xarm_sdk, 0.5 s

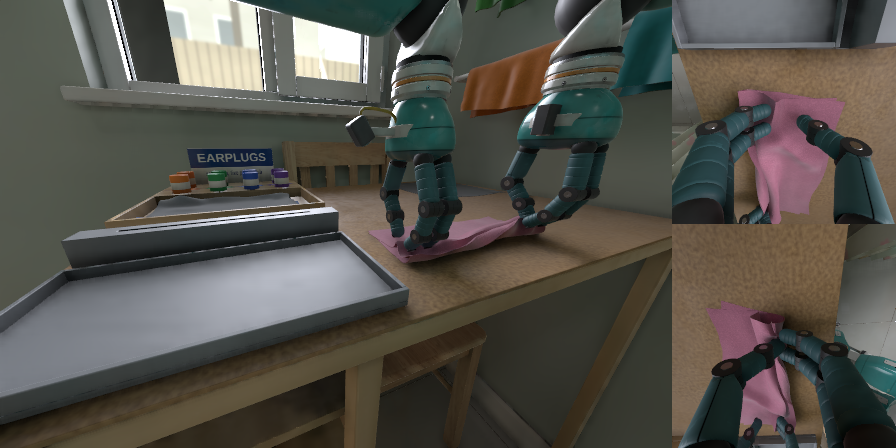R 366 -381 35, 1 0 -100, -100 -2 -1, 0, tips 0 -8 144, 12 3 146, -12 2 146. L 399 -202 22, -4 0 -100, 100 -1 -4, 28, tips 0 23 145, 12 -22 146, -12 -22 146. Base. Head -19 19. Camera 178 -30 123, 90 -31 -32, -32 -95 0
right.set_servo_cartesian([365.9, -380.7, 34.8, -179.6, 0.1, -88.8])
right.set_gripper_position(0)
right.move_thumb(0.0, -7.6, 144.3)
right.move_index(11.5, 2.9, 146.1)
right.move_middle(-11.5, 1.5, 146.0)
left.set_servo_cartesian([399.4, -202.4, 21.8, -177.6, 0.0, 89.3])
left.set_gripper_position(186)
left.move_thumb(0.0, 22.8, 145.5)
left.move_index(11.5, -22.0, 146.4)
left.move_middle(-11.5, -21.9, 146.3)
base.move(0.0, 0.0, 0.0)
head.move(-18.8, 19.0)

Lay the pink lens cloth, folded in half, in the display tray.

right.set_gripper_position(1)
right.move_thumb(0.0, 9.0, 135.6)
right.move_index(11.5, -10.3, 139.2)
right.move_middle(-11.5, -12.3, 138.9)
left.set_servo_cartesian([391.3, -202.3, 21.8, -177.6, 0.0, 89.3])
left.set_gripper_position(191)
left.move_thumb(0.0, 22.9, 145.5)
left.move_index(11.5, -22.1, 146.3)
left.move_middle(-11.5, -22.0, 146.3)
head.move(-18.7, 19.0)
